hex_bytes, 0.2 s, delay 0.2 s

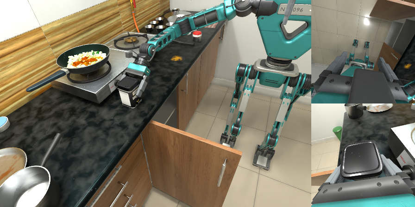R -161 490 662, -43 57 -70, -85 0 53, 94. L 450 225 605, 0 100 0, -87 0 49, 94. Camera 1383, -6 65 75, 100 9 0

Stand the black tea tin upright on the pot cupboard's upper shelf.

7ED8008078018288016CF800800800800800800000
